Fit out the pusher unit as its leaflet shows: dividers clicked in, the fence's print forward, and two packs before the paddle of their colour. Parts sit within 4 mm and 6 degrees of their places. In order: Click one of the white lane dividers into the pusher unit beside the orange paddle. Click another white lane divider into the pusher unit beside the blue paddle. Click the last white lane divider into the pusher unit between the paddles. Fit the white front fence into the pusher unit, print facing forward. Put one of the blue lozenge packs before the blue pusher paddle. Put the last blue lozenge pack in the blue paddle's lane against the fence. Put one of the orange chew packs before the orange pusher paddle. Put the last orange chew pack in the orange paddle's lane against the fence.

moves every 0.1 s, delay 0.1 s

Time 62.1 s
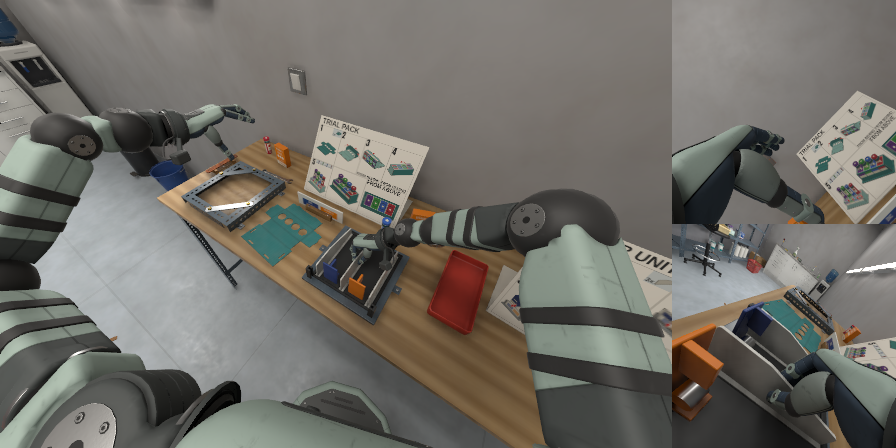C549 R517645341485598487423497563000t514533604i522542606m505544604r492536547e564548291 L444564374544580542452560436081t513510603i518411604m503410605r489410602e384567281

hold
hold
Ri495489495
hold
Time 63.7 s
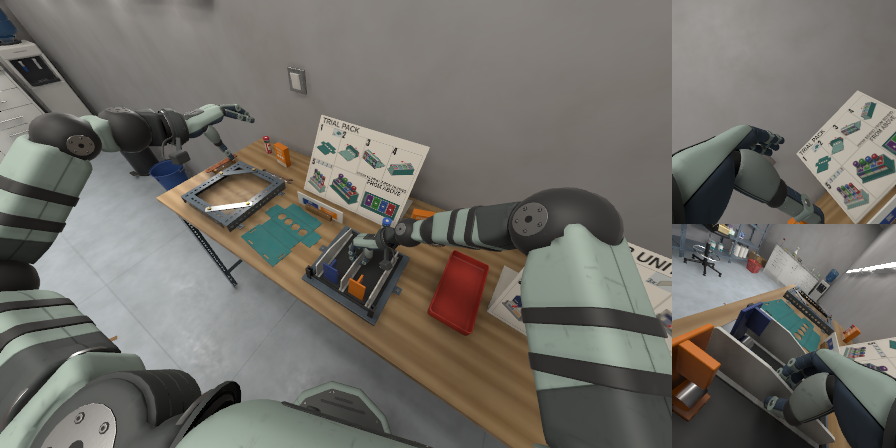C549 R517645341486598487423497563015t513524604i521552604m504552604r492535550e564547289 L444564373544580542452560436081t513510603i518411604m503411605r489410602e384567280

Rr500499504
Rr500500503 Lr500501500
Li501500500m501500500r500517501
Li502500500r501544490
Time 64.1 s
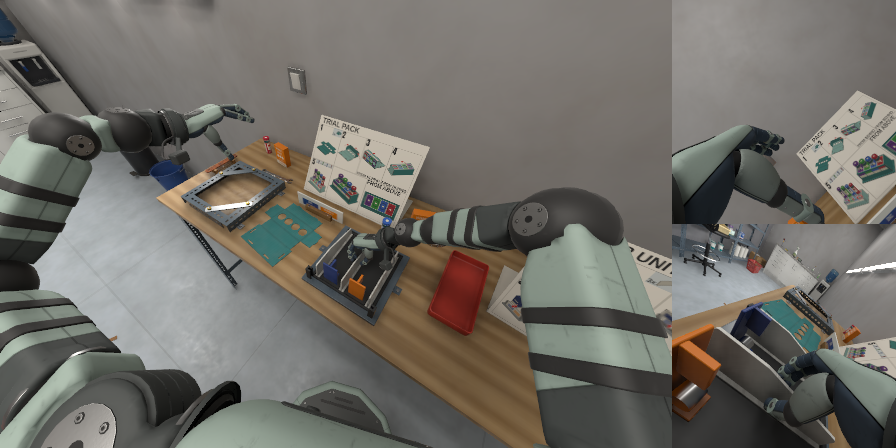C549 R517645341486598487423497563018t512524604i520555605m505554605r492534555e565547289 L444564373544580542452560436081t513510603i518411604m503411605r489411602e384567280

Lm502500500r502553464
Lr502537456
hold
hold
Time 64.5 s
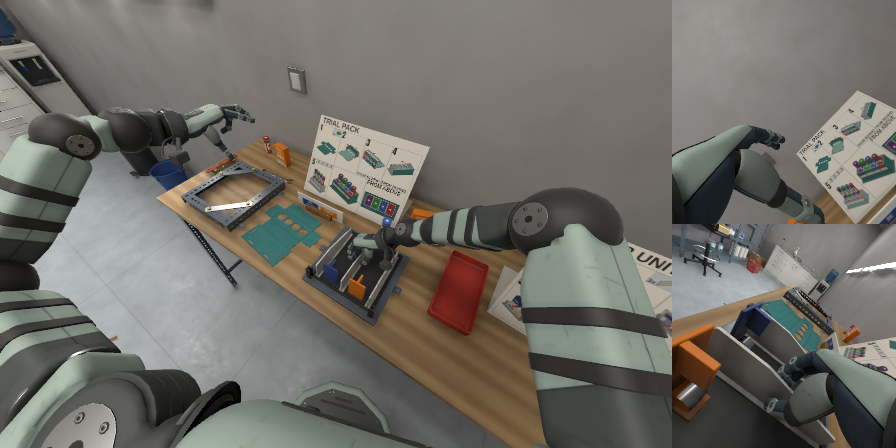C549 R517645341486598487423497563017t512524604i520555605m505554605r492534555e564547289 L444564373544580542452560436081t513510603i520411604m505411605r491467565e384567280

Lr500500495
R501497499 L502498499t500499500m500501500r500499496
R501486499 L505494501
R504473499 L510492504i500502501m500502500
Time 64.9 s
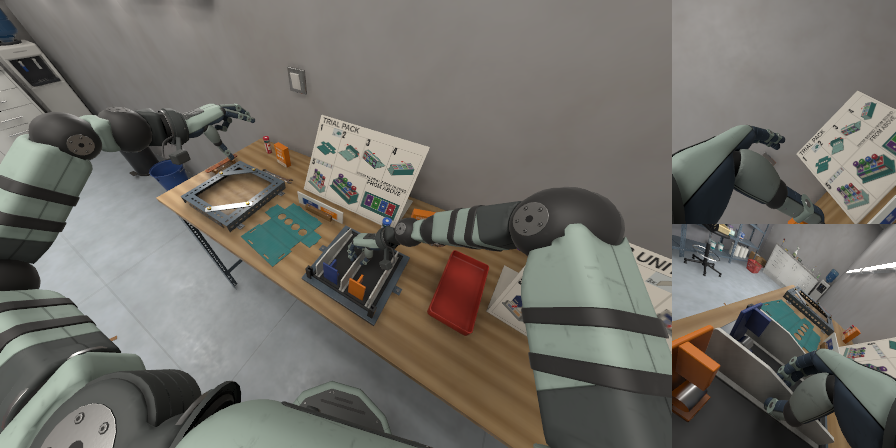C549 R518644341486598487423497563017t512524604i520555605m505554605r492534555e565547289 L445564374544580542452560436081t513510603i520411604m505411605r492466556e384567280

R519466498501500500500 L517504509499500501500t500499501
R537463497502499499500 L522521513498499503500t500496501i500504501
R549464497504498497500 L526533515496499505500
R552465497507498496500 L526538516494499507500t500488502i500503501m500504500
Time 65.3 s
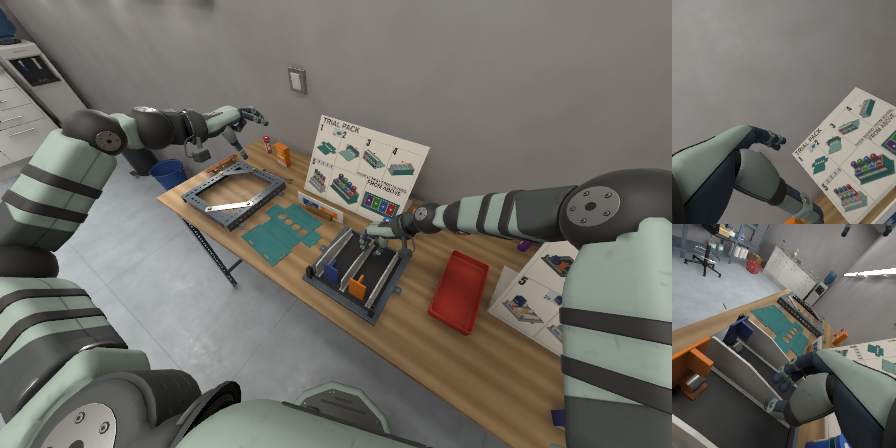C549 R531627340488599490422496562017t512524604i520555605m505554605r492534555e572534281 L453571379540583539450555433081t513507604i520415605m505412605r492466555e389566288

R552465496509497495500 L524540516492498508500t500501500i500501500m500501500
R551464496511497494500 L523541514491498509500t500499500i500504500m500504500
R551464496512496493500 L522540513490498510500t500499499i500507499m500506500
R552465495513496493500 L522538513490498510500t500493499i501506499m500510500e530501528
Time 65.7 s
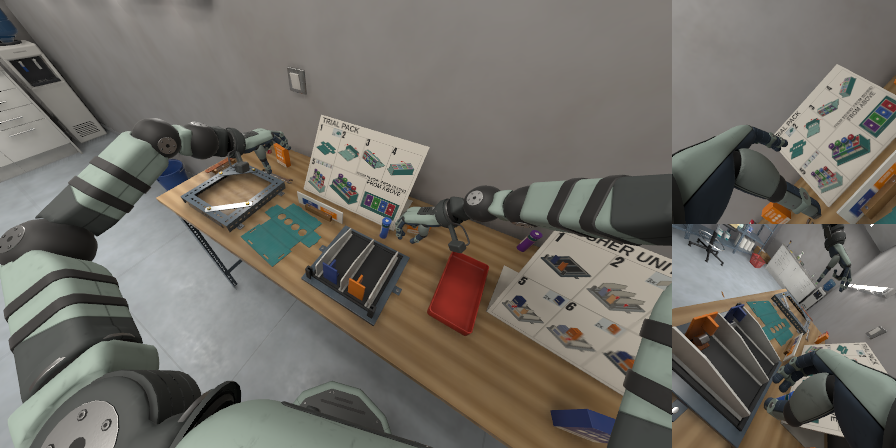C549 R551614340495600504419494559017t512524604i520555605m505554605r492534555e577525272 L462587385529591530446541427073t513504605i519420607m505416605r492466555e395566295

R552466495514496493500 L522537513490498509500t500491499m500511500e533503528
R552466495514496493500 L522538513490498509500t500490500i500505499m500511500
R552465496514496493500 L522539513491498510500t500495500i500507500m500507500
R552466496514496494500 L522540513491498510500t500494500i500510500m500505500
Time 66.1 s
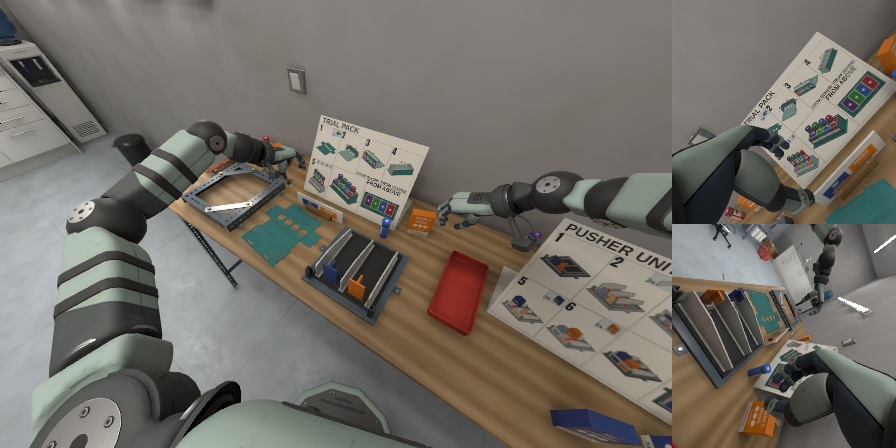C549 R573599339505597525415491552017t512524604i520555605m505554605r492534555e584518259 L470605391515598516444522420053t513493604i520427605m505429605r492466555e408567307

R553466496514496494500 L522540514491498508500i500504500m500505500
R553467495513496494500 L522538514492498507500t500496500i500504500m500505500
R553468496512496495500 L519532511495499506500t500496500i500505500m500505500
R551469496511497496500 L515524508497499504500t500496500m500505500
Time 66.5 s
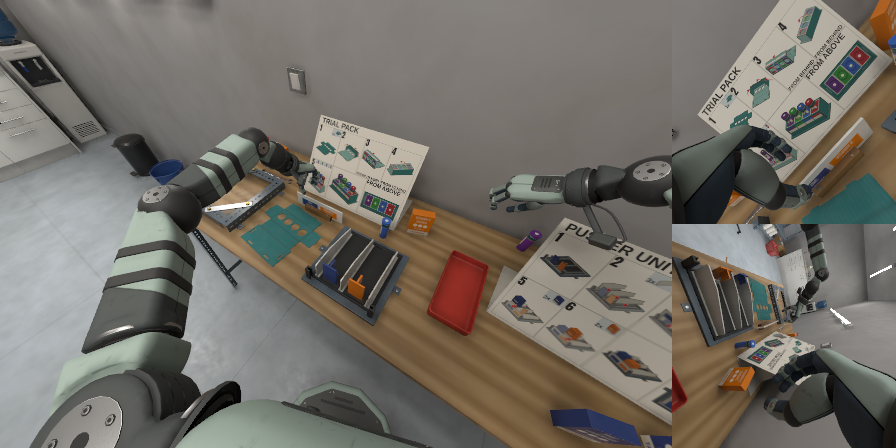C549 R596584338511589544411489544017t512524604i520555605m505554605r492534555e592517249 L479622397503600503444504417042t513489604i520434606m505435605r492466555e428568316

R545474496509498497500 L510516506498499502500t500496500i500504500
R535480496506498498500 L506508503499499501500t500496500
R523487498503499498500 L502504501t500496499i500504499m500502499
R513492499502500499500 L499501499500500500500t501484497i499509498m500508498r500500498
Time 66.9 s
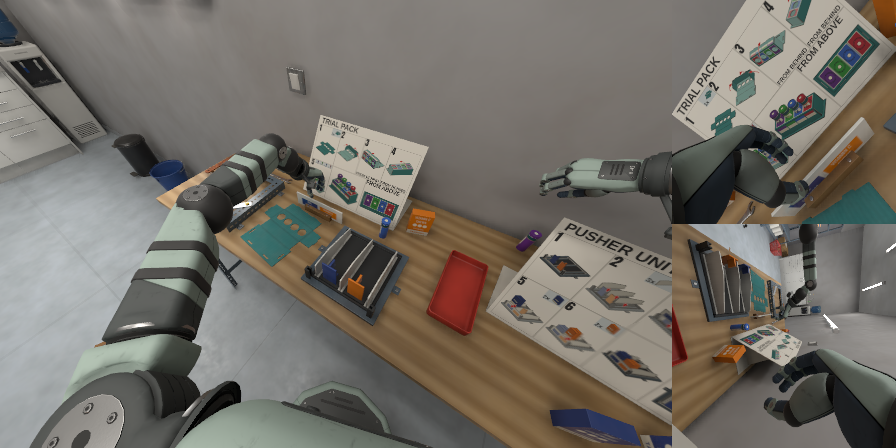C549 R615574337513583555409487540017t512524604i520555605m505554605r492534555e601522243 L483628400500600500445500417033t513484604i520439606m505439605r492466555e440570319

R505496499 Lt500499500i500500499m500500501r500500501
L498499498i500497501m500498501r500500501
hold
hold
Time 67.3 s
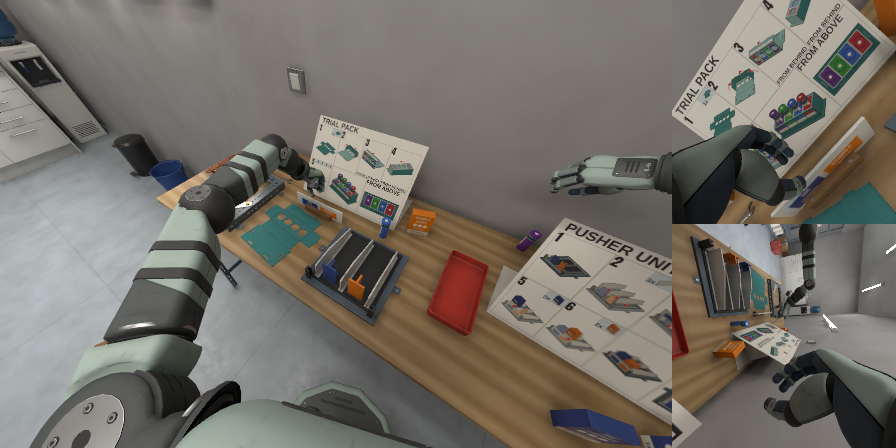C549 R617573337513582556409487540017t512524604i520555605m505554605r492534555e603524243 L483629401500600500445500417028t513480604i520440605m505440605r492466556e442570319

hold
hold
R498499499
R497499499 L498499497
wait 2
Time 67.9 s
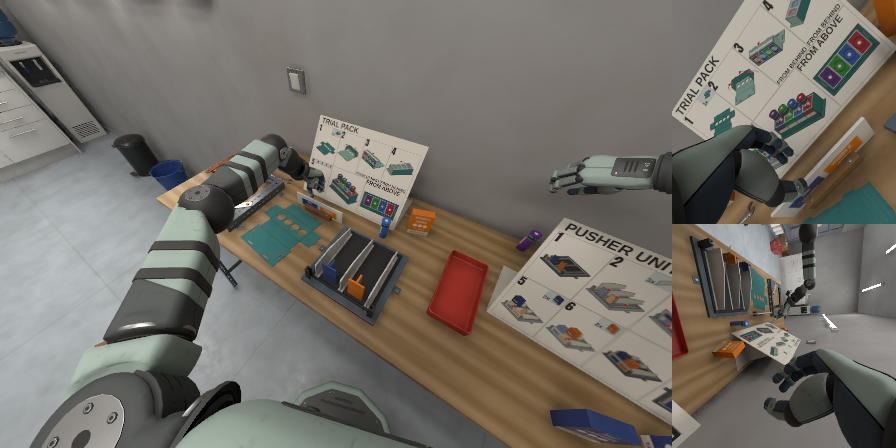C549 R617573337513582556409487540017t512524604i520555605m505554605r492534555e603523243 L483629400500600500445500417030t513482604i520439606m505439605r492466556e441570319

hold
L500509498500501500500
L501518498t500498501i500503500m500502500
L501524499t500498500
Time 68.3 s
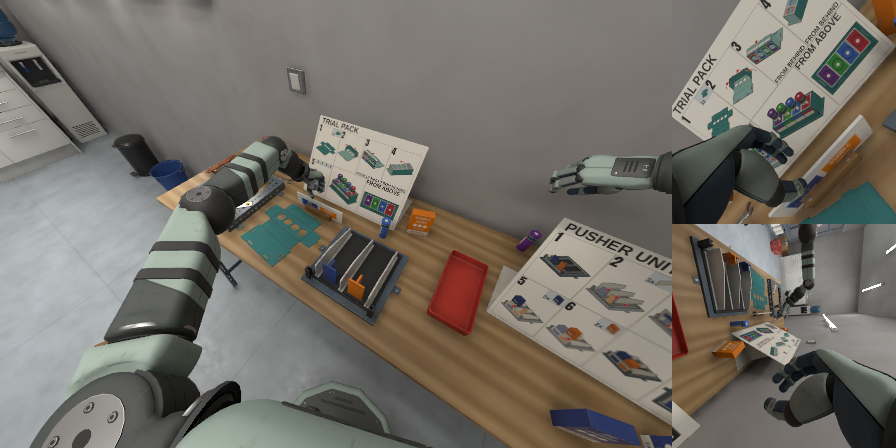C549 R617573337513582556409487540017t512524604i520555605m505554605r492534555e603523243 L483633400500600500444500417030t513482604i520440606m505440605r492466556e442572319

L500524499t500493499i500505499m500504499r500500498
L500520498500501500500t500497500i500503500m500503500r500501500
L499513498t500499500i500502500m500501500r500501500
L499509498t500496499i500503499m500502499r500500499
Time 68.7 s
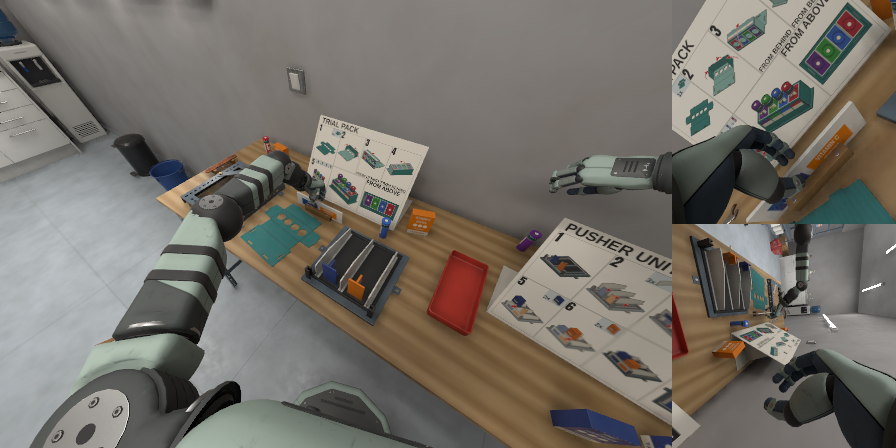C549 R617573337513582556409487540017t512524604i520555605m505554605r492534555e603523243 L484641401500600500443500418021t513477604i520444605m505443605r492467555e443576319

L499506498t500498500i500503500m500503500r500499500
Lt500497500i500505500m500504500
Lt500498501m500504501r500500501
Lt500497500i500505500m500504500
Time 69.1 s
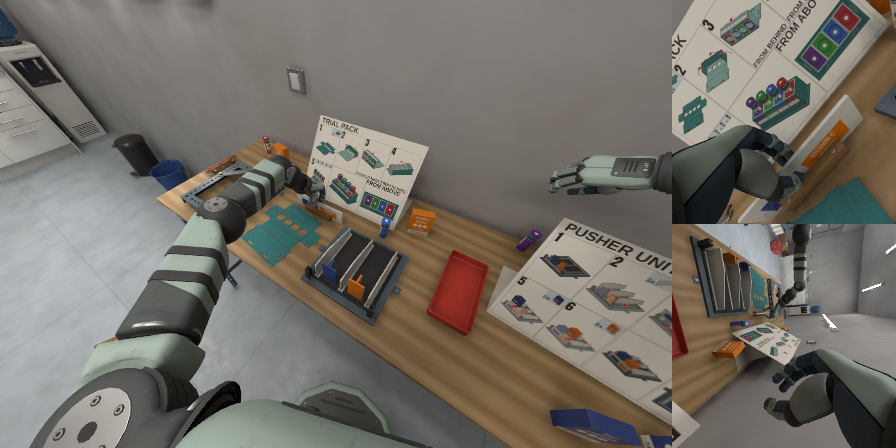C549 R617573337513582556409487540017t512524604i520555605m505554605r492534555e603523243 L484643401500600500443500418015t513475604i520448605m505446605r492466555e444577319

Lt500496500i500505500m500505500
Lt500495500i500505500m500505500
Li500506500m500505500
Lt500496500i500501500m500505500
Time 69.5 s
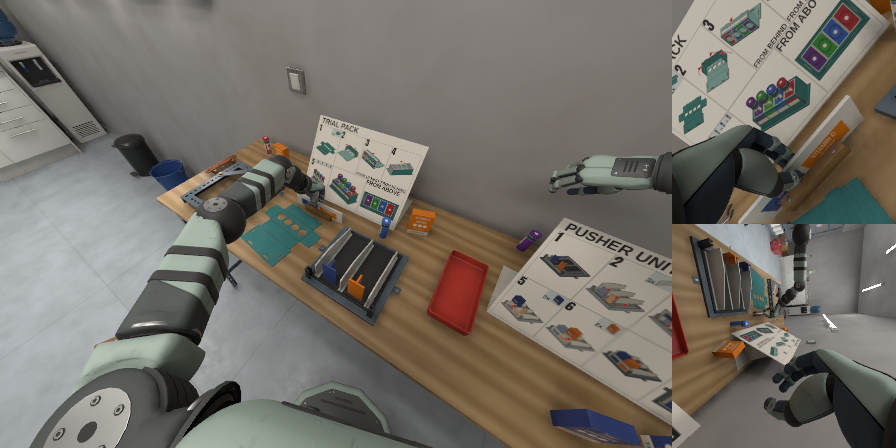C549 R617573337513582556409487540017t512524604i520555605m505554605r492534555e603523243 L484643401500600500443500418006t513471604i520453606m505452605r492466555e444577319

L499500497t500495500
Lm500500499
Lt500496498i499506498m500503498
Lt501492497i498509498m499506497r500500498
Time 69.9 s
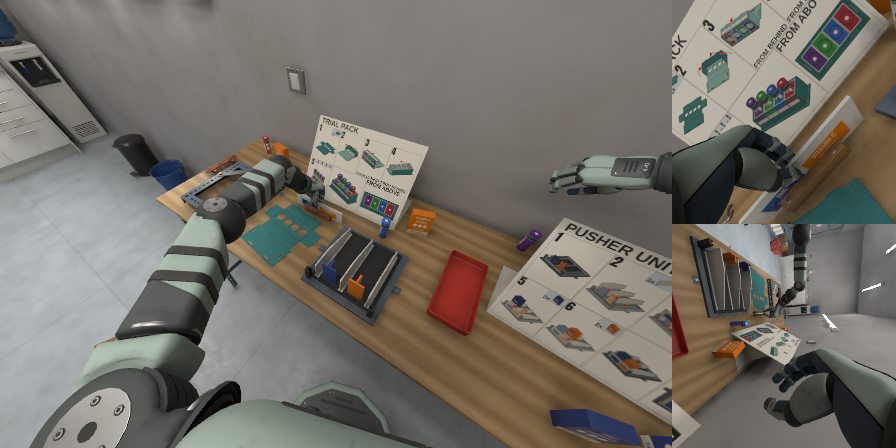C549 R617573337513582556409487540017t512524604i520555605m505554605r492534555e603523243 L484643401500600500443500418003t513468605i520453606m505453606r492466555e444577319

Lt501489495i498511496m499509496
L499498497i498510497m499508497r500500497
L498486497
L497473495i498508497m500506497r500500498e496489500
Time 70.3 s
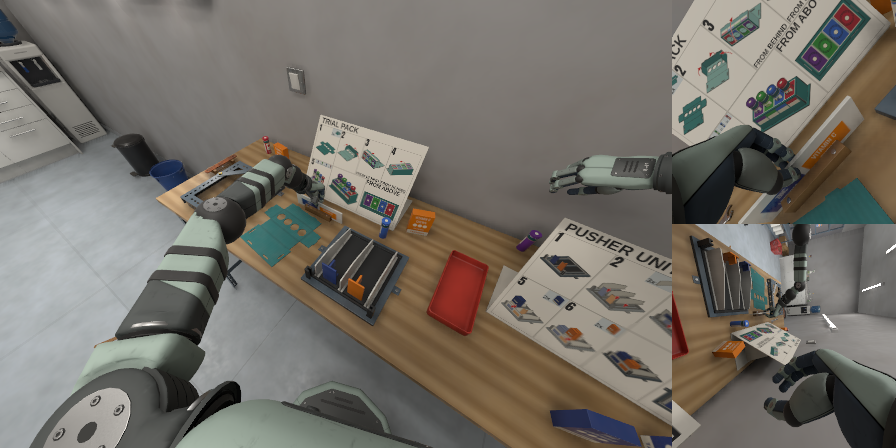C549 R617573337513582555409487540017t512524604i520555605m505554605r492534555e603523243 L484643400500600499443499418001t513468604i521455606m505454606r492466553e444577319

L488459490501499499500r500500498e476485499
L480454482502498498500
L473456478505496497500t501487495r500500498
L471462477507494496500
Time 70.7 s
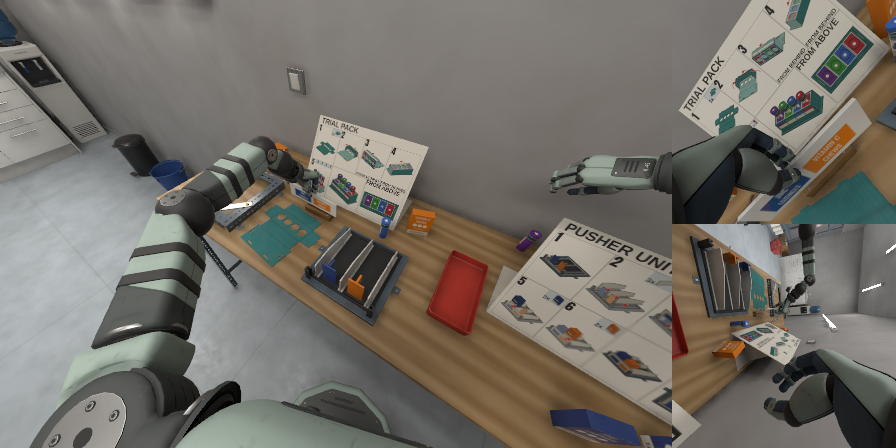C549 R617573337513582556409487540017t512524604i520555605m505554605r492534555e603523243 L478626396502600502445503416000t513468604i521456606m505455605r492466551e432571317

L476472481506495496500r500499498
L485482486503497497500
L494490493
Lt502488496r500499498
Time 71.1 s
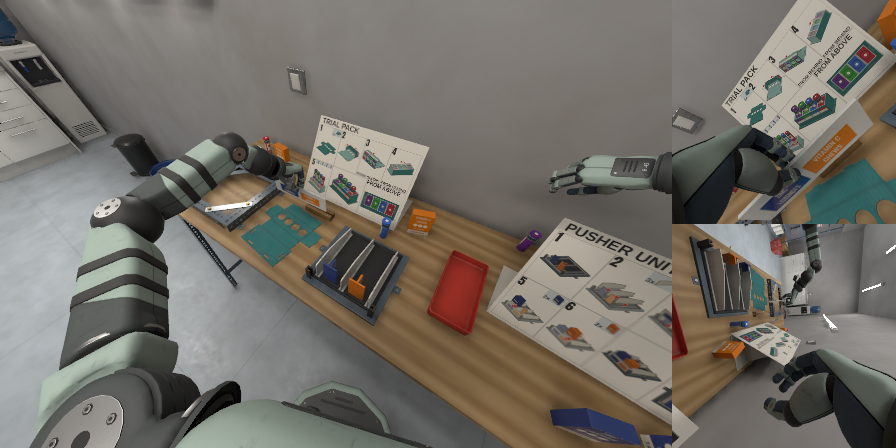C549 R617572337513582556409488540017t512524604i520555605m505554605r492534555e604524244 L470615390506599510452512413000t513468604i521456606m505455605r492465549e413569310

L500500499500500500500
hold
L499499498
hold
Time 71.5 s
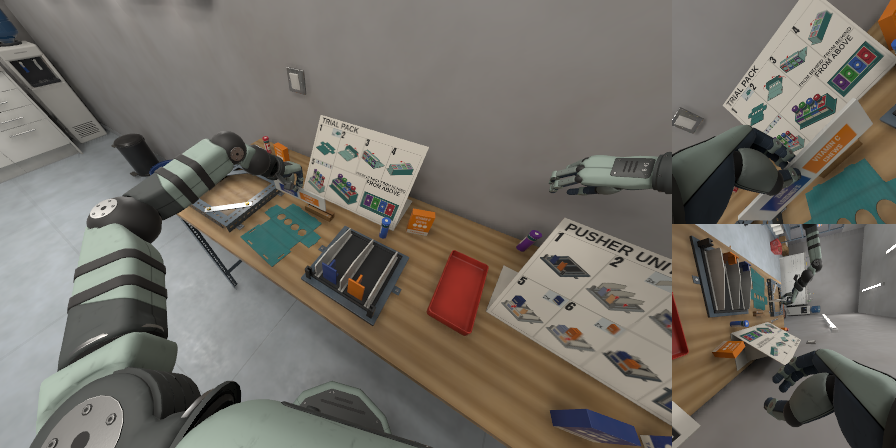C549 R617573337513582555409487540017t512524604i520555605m505554605r492534555e603524243 L469615389506599510452512413000t513468604i521456606m505455605r492464547e412568309

B495496495
B485489485
B475480475
B466474466
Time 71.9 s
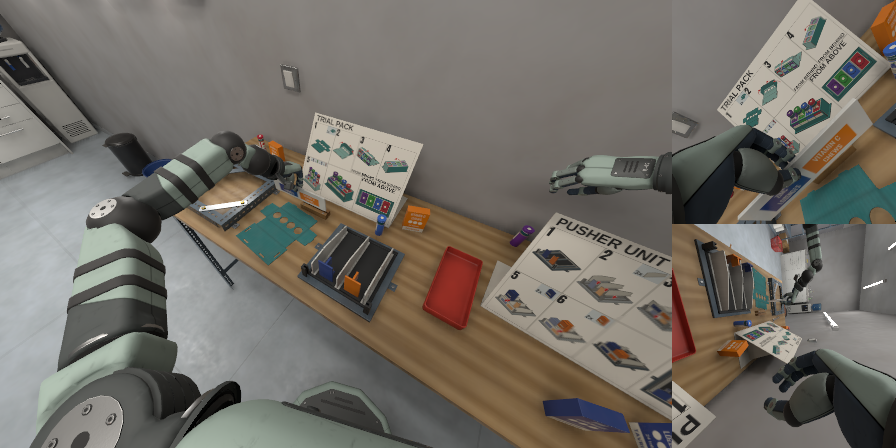C550 R617573336513582555409488540017t512524604i520555605m505554605r492534555e604523243 L470616388506599509452511413000t513468604i521456606m505455605r492464547e412568308

B458468458
B453465454
B450463451
B449463451
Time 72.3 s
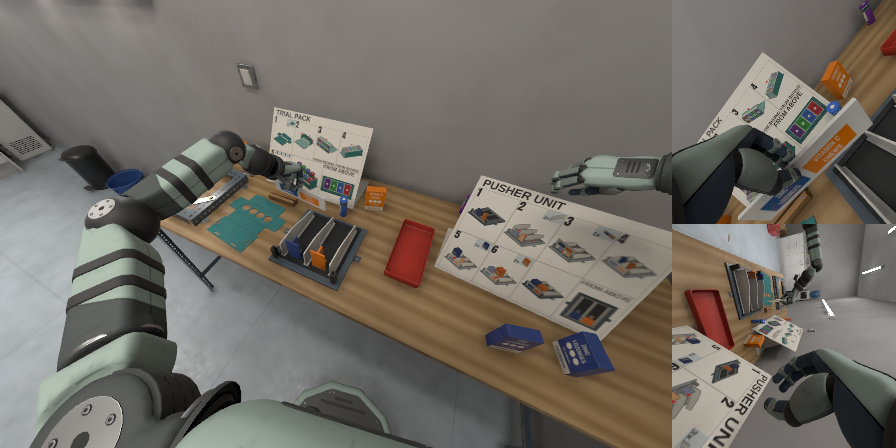C549 R617573337513582556409487540017t512524604i520555605m505554605r492534555e600523248 L469614389506599510451512413000t513468604i521456606m505455605r492464547e408568311

B452465452
B457468457
B462472462
B471478471
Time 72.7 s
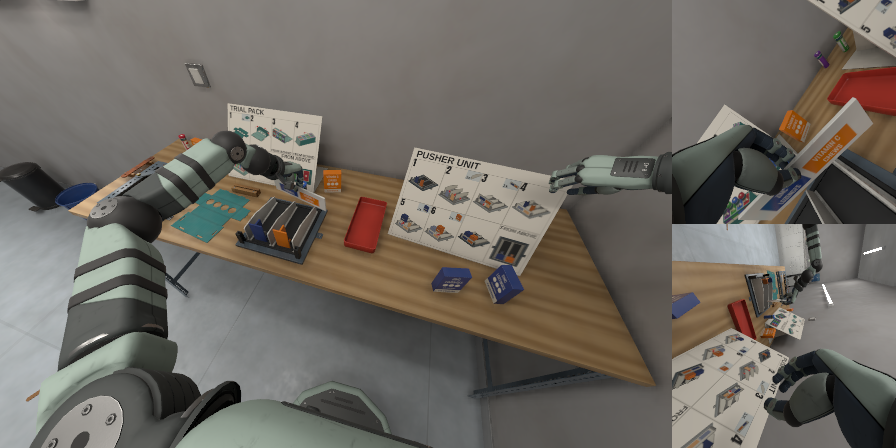C549 R617573338513582556409487540017t512524604i520555605m505554605r492534555e602524245 L469614390506599510452512413000t513468604i521456606m505455605r492464547e411569311

B481485480
B491493491
hold
hold
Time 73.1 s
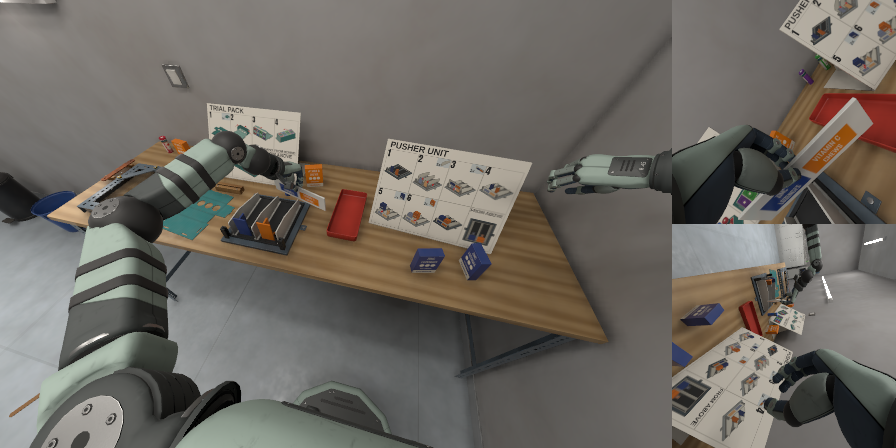C549 R616573338513582556409487540017t512524604i520555605m505554605r492534555e602524245 L469615390506599510452512413000t513468604i521456606m505455605r492464547e412569311

hold
Lt503487495r500499500
hold
hold
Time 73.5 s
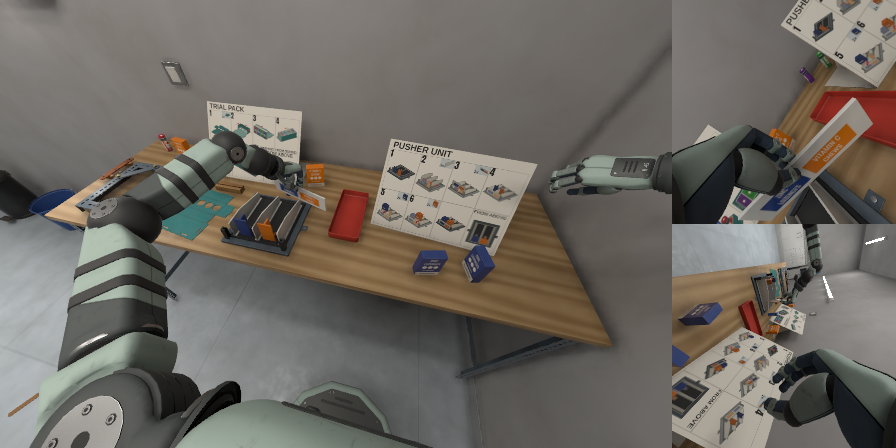C549 R617573337513582555409488540017t512524604i520555605m505554605r492534555e603523243 L469615389506599510452512413000t513468604i521456606m505455605r492464547e412568309

hold
hold
hold
L488496490502498499500
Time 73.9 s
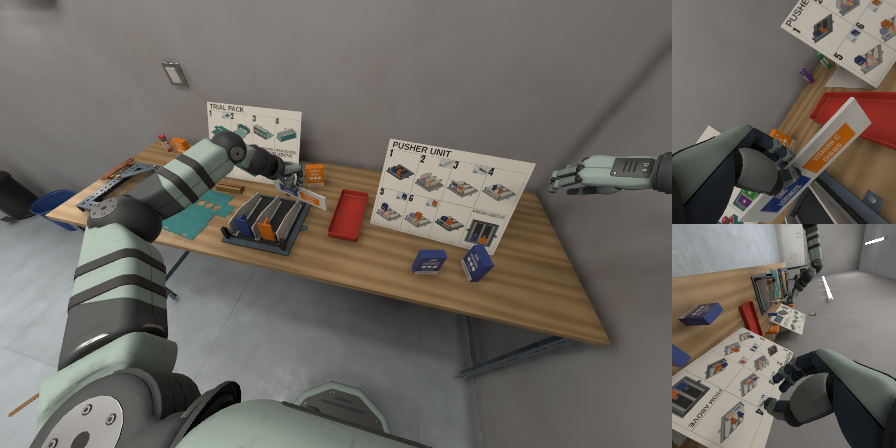C549 R617573337513582555409488540017t512524604i520555605m505554605r492534555e603524243 L469615389506599510452512413000t513468604i521456606m505455605r492463547e412568310

L476493479505497497500
L463491469509494495500
L455490463512491493500
L451492460514489493500
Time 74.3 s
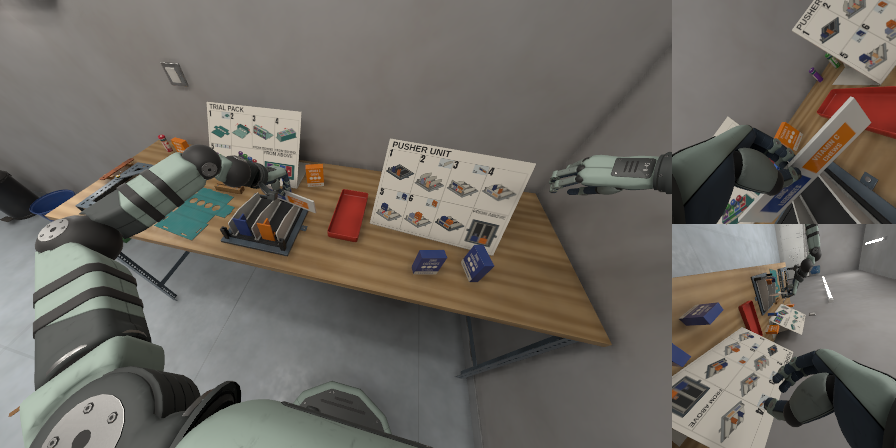C549 R617573337513582556409487540017t512524604i520555605m505554605r492534555e603523243 L458612380510597520459523412000t513468604i521456606m505455605r492463547e399570300

L451496459515489493500
L452502459516489493500
L456510461515491495500
L465523469511493497500
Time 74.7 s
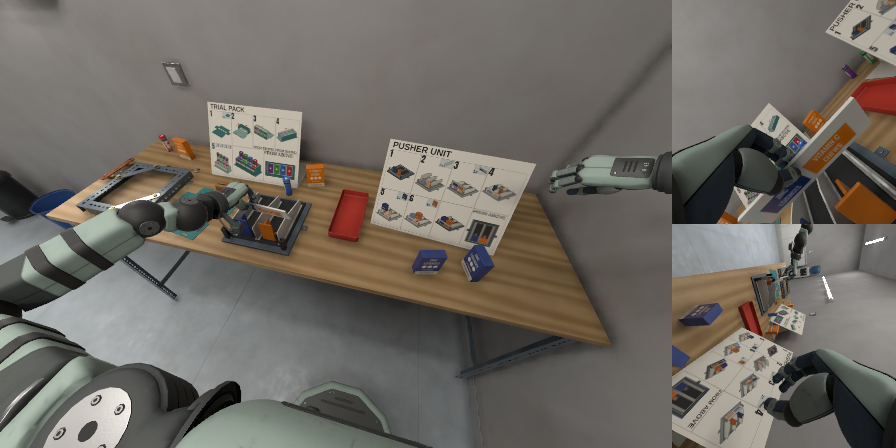C549 R617573337513582556409488540017t512524604i520555605m505554605r492534555e604524244 L438612364515589544477546414000t513468604i521456606m505455605r492463547e380573272

L476531479507495498500
L487528490
L495520497
L500511499
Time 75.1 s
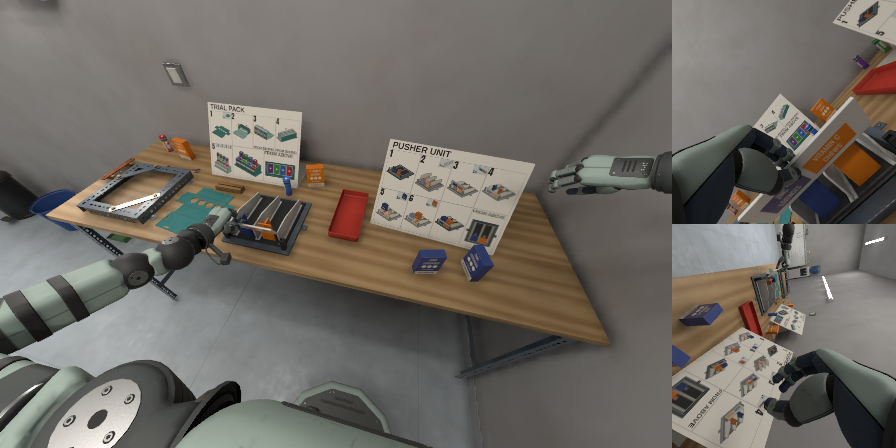C549 R617573338513582556409488540017t512524604i520555605m505554605r492534555e604524244 L428623357514584552483554417000t513468604i521456606m505455605r492463547e376573257

hold
L500499498
hold
hold
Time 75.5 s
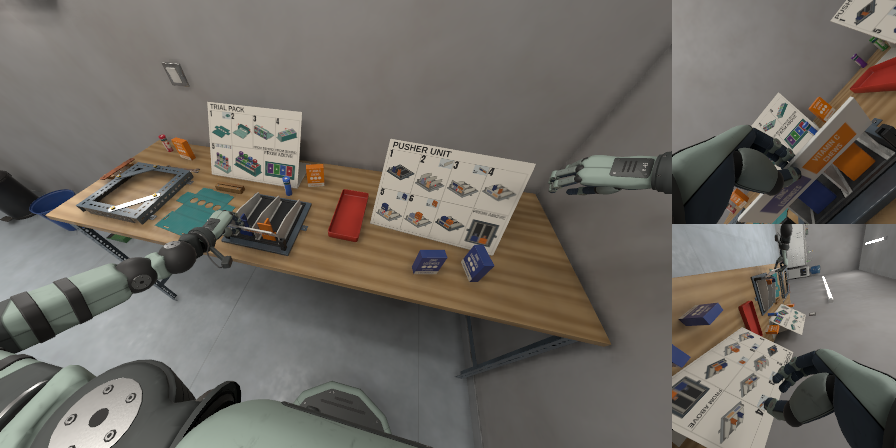C549 R617573338513582556409487540017t512524604i520555605m505554605r492534555e603524244 L428625357514584552483554417000t513468604i521456606m505455605r492463547e376573258

hold
hold
hold
L501499500
hold
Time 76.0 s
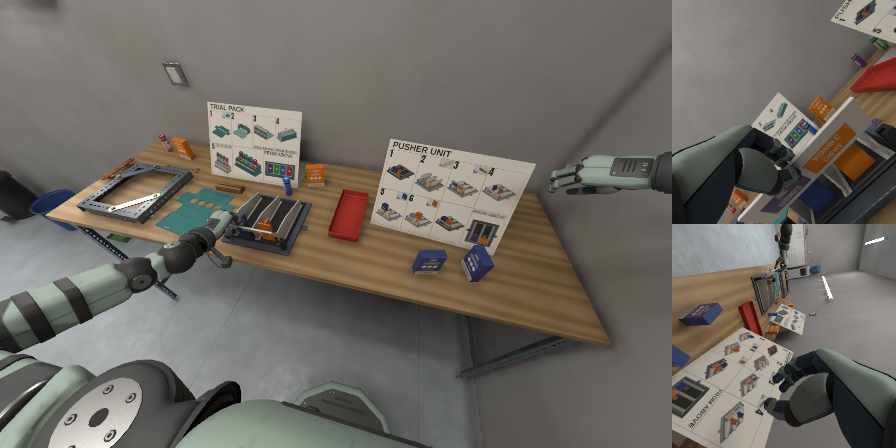C549 R617573338513582556409488540017t512524604i520555605m505554605r492534555e603524244 L428625357514584552483554417000t513468604i521456606m505455605r492463547e376573258

hold
hold
L503505500503501499500
L505510501504501498500
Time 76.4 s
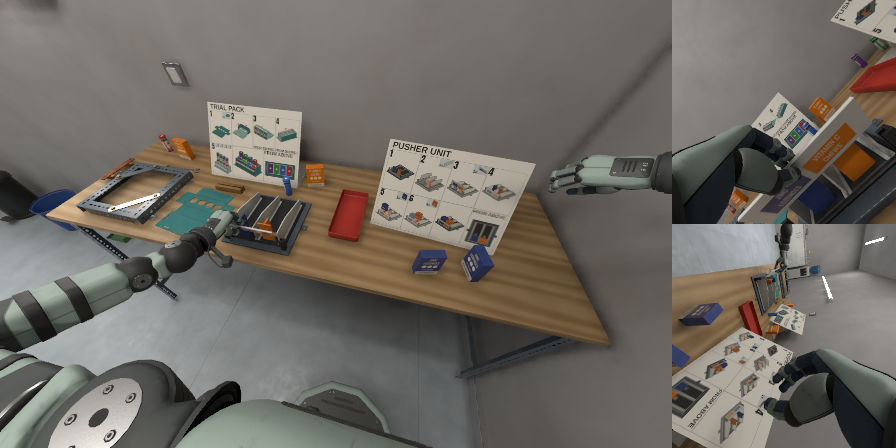C549 R617573338513582556409488540017t512524604i520555605m505554605r492534555e603524244 L429626358515583553483555418000t513468604i521456606m505455605r492463547e376573259

L504510500503501499500
L502506499
L500505498
L500504498
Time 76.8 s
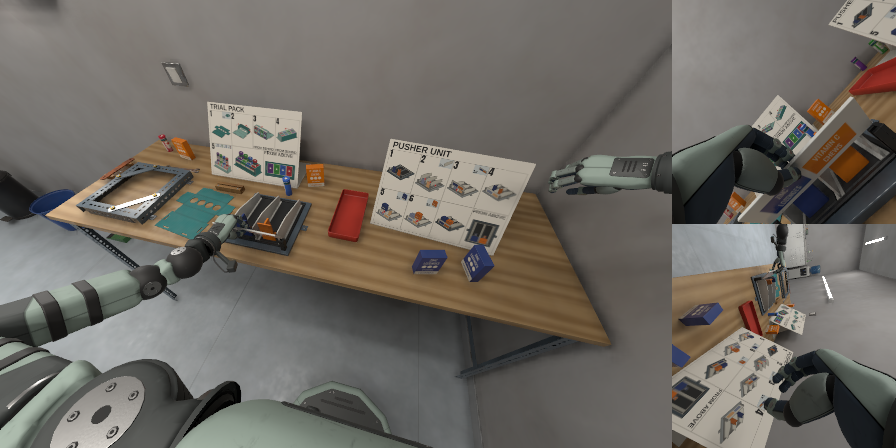C549 R617573338513582555409488540017t512524604i520555605m505554605r492534555e603524244 L430630358516582555483557420000t513468604i521456606m505455605r492463547e377575261

L500502499497500500500t501488496
L501500500493500501500
L502497503489500503500
L503496506485500504500
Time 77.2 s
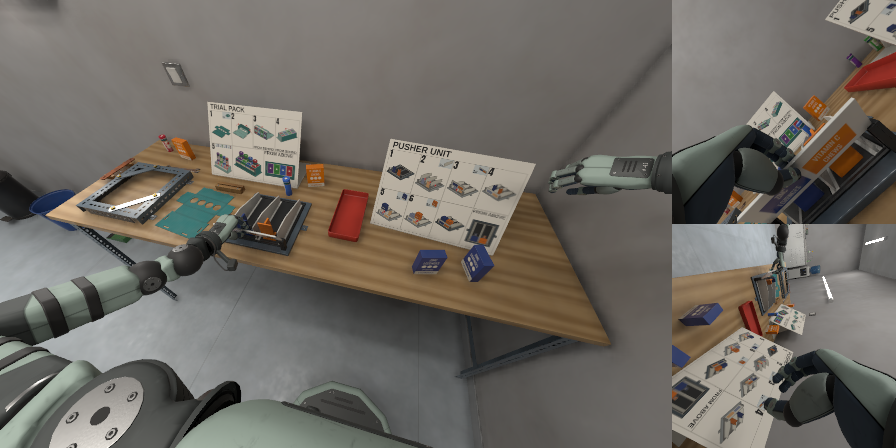C549 R617573338513582556409488540017t512524604i520555605m505554605r492534555e604524244 L430631358515586549482551416000t513468604i521456606m505455605r492463547e377574262

L502497508482500505500
L502498509482500505500
L502499508483500504500
L502499507484499504500
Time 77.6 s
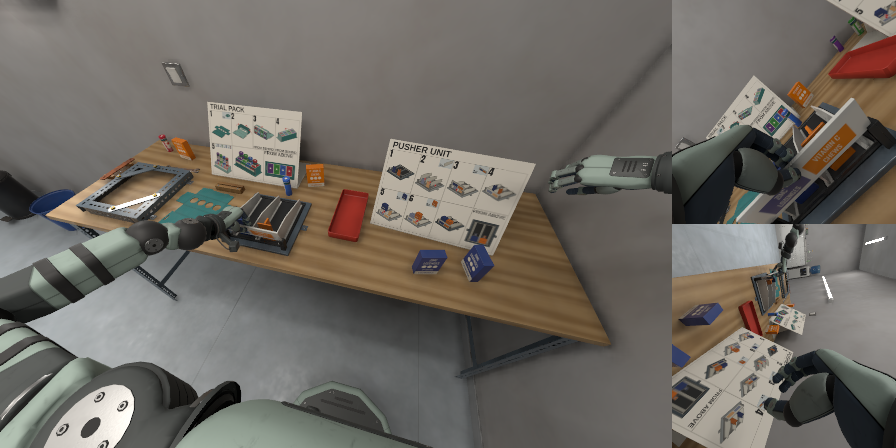C549 R617573338513582556409488540017t512524604i520555605m505554605r492534555e603524244 L431630361509596526479527406000t513468604i521456606m505455605r492463547e379574269

L502500506487500503500
L502501505490500502500
L501501502494500502500
hold
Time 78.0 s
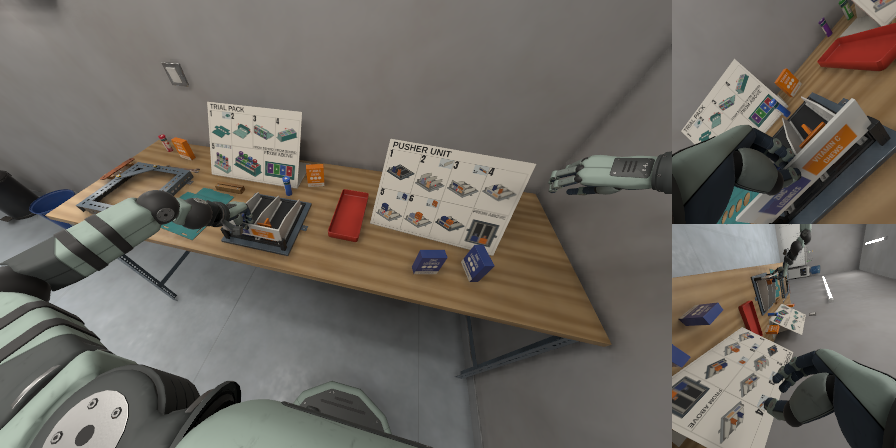C549 R617573337513582556409488540017t512524604i520555605m505554605r492534555e603524244 L431631364505600508479509403000t513468604i521456606m505455605r492463547e384573280

hold
hold
L500501498502500499500
L499503497506500498500
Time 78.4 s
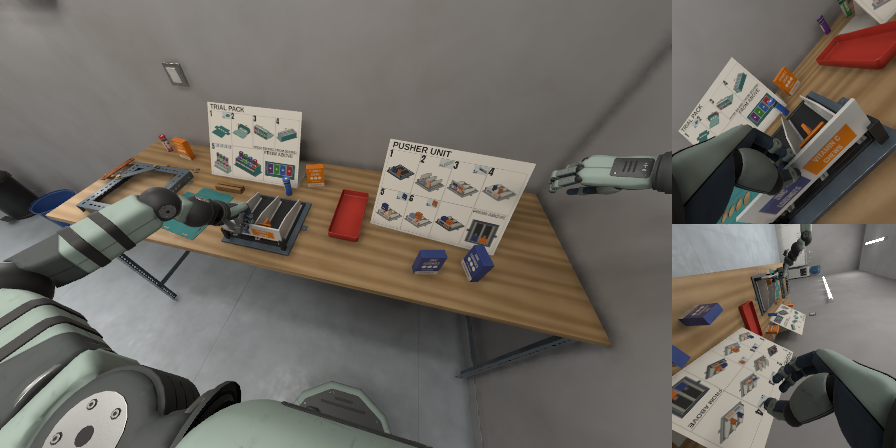C549 R617573337513582556409488540017t512524604i520555605m505554605r492534555e603524244 L432631364504600508478509403000t513468604i521456606m505455605r492463547e384573281

L498504496508500497500
L498505496509500497500
L499504498509501497500
L500505498509501498500
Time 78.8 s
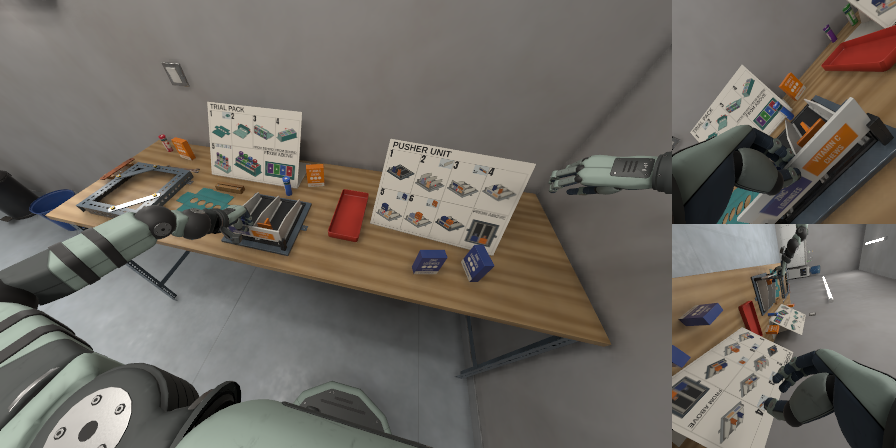C549 R617573338513582556409488540017t512524604i520555605m505554605r492534555e603524244 L431633363509597521479522405000t513468604i521456606m505455605r492463547e381574274

L500505498509500498500
L499505497509500497500
L499505497509500497500
L500505497509500498500
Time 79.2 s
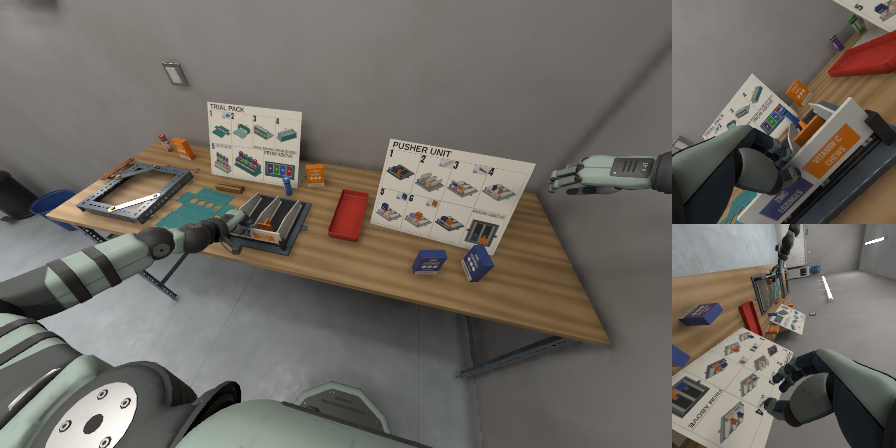C549 R617573338513582556409488540017t512524604i520555605m505554605r492534555e603524244 L431635363512594532480534408000t513468604i521456606m505455605r492463547e379575270

L500505498509500498500
L499505498508500498500
L499505498506500499500
L499505498t502488496i497509496
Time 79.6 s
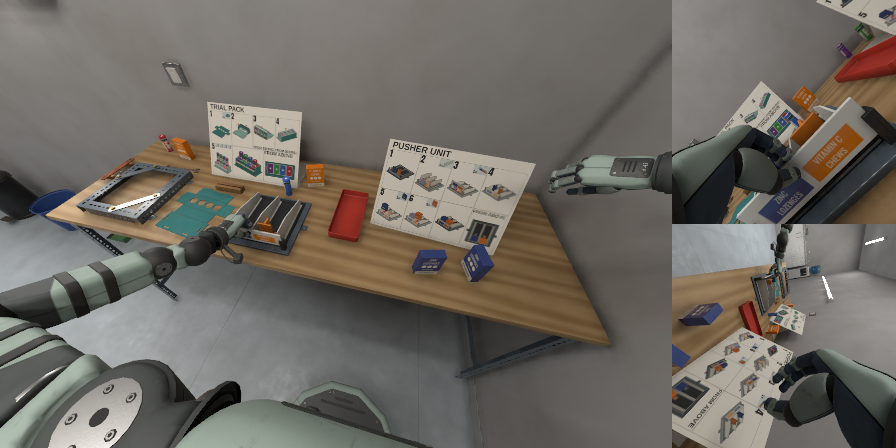C549 R617573338513582556409488540017t512524604i520555605m505554605r492534555e603524244 L431637363515589543481545413000t513467604i521455606m505454606r492463547e379576269

L500506499
L500506499
L500505499
L499504499
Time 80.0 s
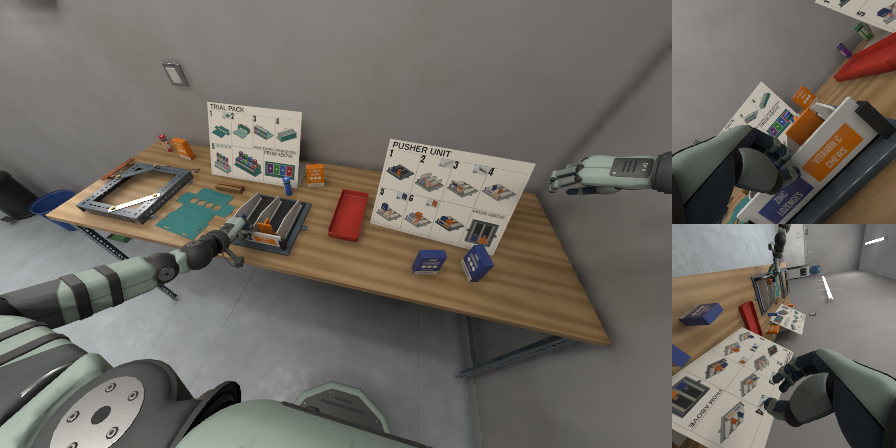C549 R617573338513582556409487540017t512524604i520555605m505554605r492534555e603524244 L431640363515589544481546413000t513467604i520454606m505454606r492463547e379577270

L499505499
L499505499
L499504499
hold
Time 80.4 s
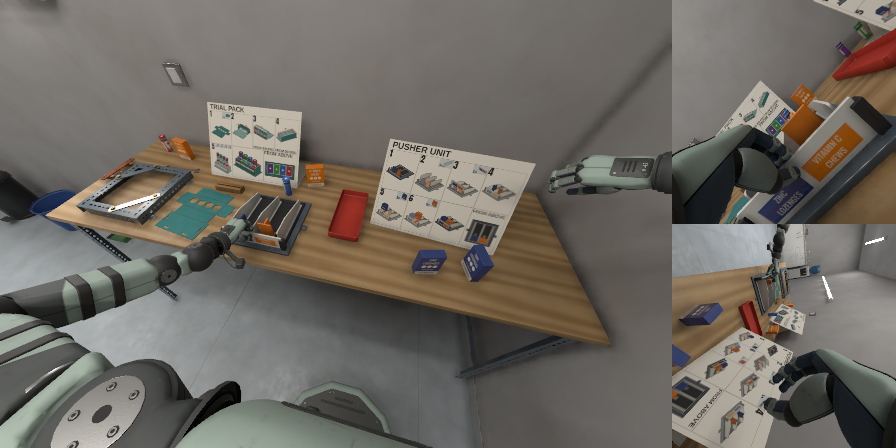C549 R617573338513582556409487540017t512524604i520555605m505554605r492534555e603524244 L431641363515589544481546413000t513466604i520454606m506453606r492463547e379577270

Lt502490496m499508496
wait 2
L500501498t501495498i499506498m500505498
L500499496t500499500i500501500m500501500
Lt500501500i500499500m500499500
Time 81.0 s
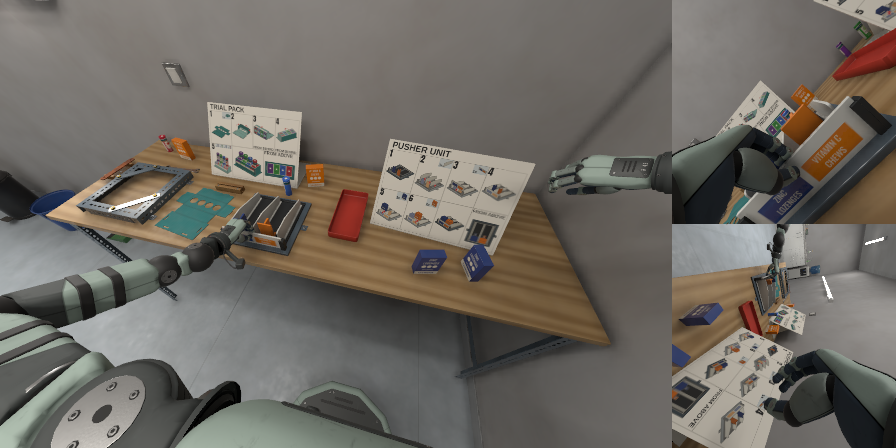C549 R617573338513582555409488540017t512524604i520555605m505554605r492534555e603524244 L431641362515589544481546413002t513466603i521452607m505452607r492463547e379577270

hold
Lt500502500i499500499m500500499
Li499500499m500500499
Lt500505500i499497499m500497499
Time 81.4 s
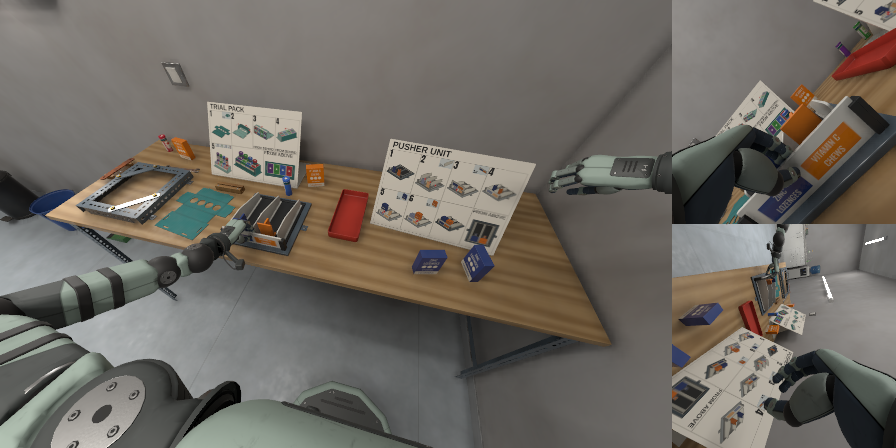C549 R617573337513582556409488540017t512524604i520555605m505554605r492534555e603524244 L431642362515589544481546413005t513468603i521450606m505450607r492463547e379577269

Lt500506501i499494499m500496499r500501504
Lm500496499r500503505
Li499495499m500498499r500502505
Lm500500499r500501504
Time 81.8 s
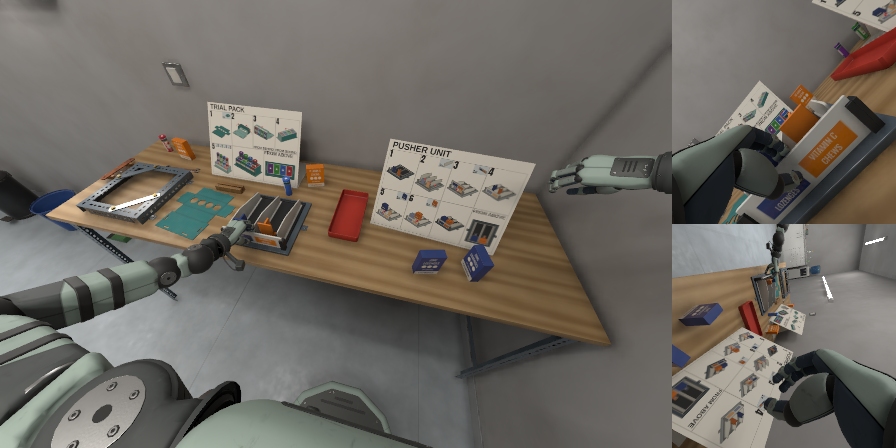C549 R617573338513582556409488540017t512524604i520555605m505554605r492534555e603524244 L431642361515589544481546413014t513473604i520447605m505445606r492466551e379577270

Lt500501500m500502500r500500504
L499496501
L499485500
L502472498t500501500i500498501
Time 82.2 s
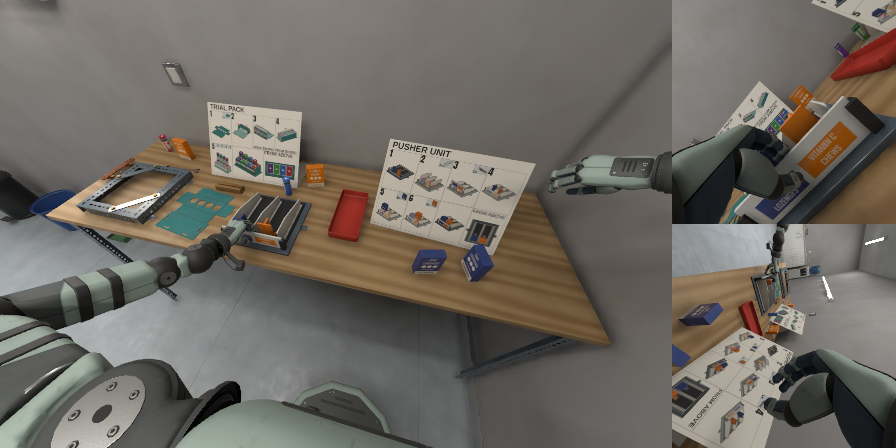C549 R617573338513582556409488540017t512524604i520555605m505554605r492534555e603524244 L431641361515589543480546413016t513474604i519446604m505446606r492466555e379577270

L513460496
L527456494498500499500t500502500i501499501m500499500
L543465492496500498500i501501500
L556477491495499497500t500502500i501500500m500497500
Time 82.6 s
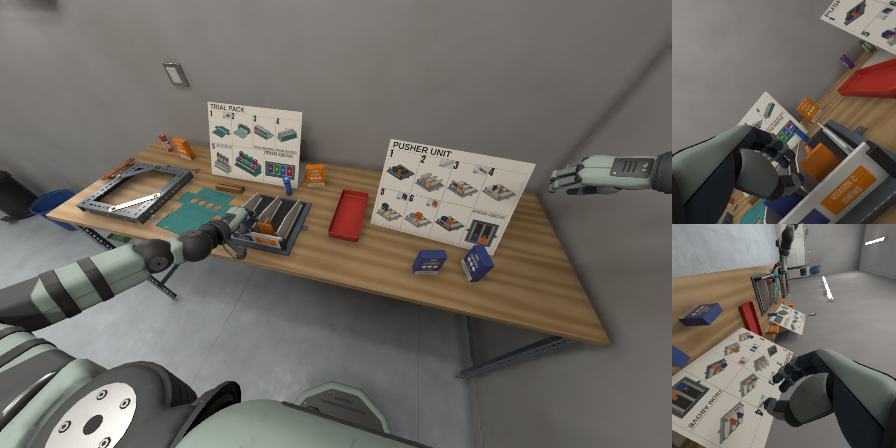C549 R617572338513582556409488540017t512524604i520555605m505554605r492534555e604524244 L439625360516589542482545413018t513475604i520444605m505446605r492466555e378575267

L561486491495499495500t500502500i500499500e517504543
L562490490494499494500e525505550
L562494489493498494500t500503500i500497500m500497500e536501556
L563495488492498494500t500502500i500499500m500499500e547496560
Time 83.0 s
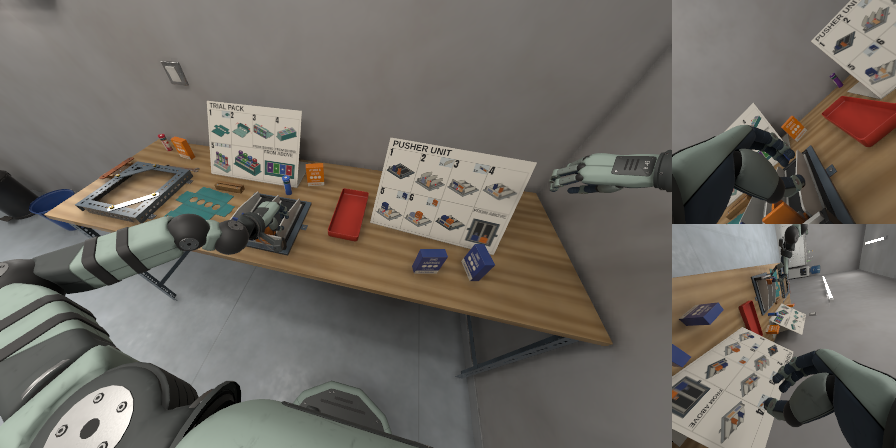C549 R617572338513582555409488540017t512524604i520555605m505554605r492534555e603524244 L466619355522591535486538409021t513477604i520443605m505444605r492466555e385575283

L562497488492498494500t500504500i500496500m500496500e556494557
L562498489492498493500t500501500i500499500m500499500
L562499490491498493500t500504500i500496500m500496500
L562500489491498493500t500501500i500499500m500499500e565479532
